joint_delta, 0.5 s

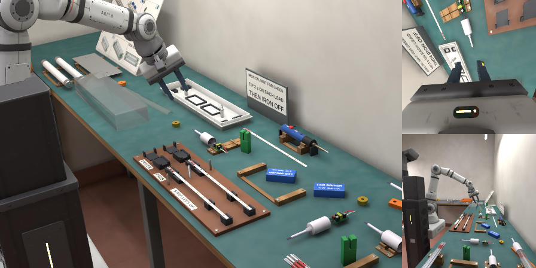R joints 69 6 112 -8 38 -54, 229 -487 149, 7 -42 -91, 18 90 -40, 36. Torso joints 305. Base. Camera -1204 125 761, 82 -38 -43, -46 -89 -8

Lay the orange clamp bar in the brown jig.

R499500500499500501500 B374500496
